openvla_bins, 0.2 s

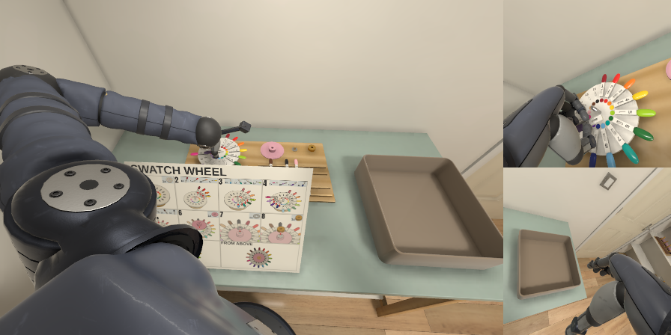R 422 53 249, 0 62 78, 68 -57 46, 96, tips 15 -12 123, 21 106 124, 4 106 125, -13 107 122, -28 104 102. L -124 -52 752, 0 60 80, 28 77 -57, 0, tips 17 -35 106, 19 -55 108, 6 -44 70, -10 -40 63, -22 -39 56. Base. Head 43 51. Camera 645, 0 -62 -78

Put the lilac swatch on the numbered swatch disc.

128 128 128 128 128 128 255 128 128 128 128 128 128 128 128 128 128 128 128 128 128 128 100 132 134 130 107 102 1 128 128 128 128 128 128 128 128 128 128 128 128 128 128 128 128 128 128 128 128
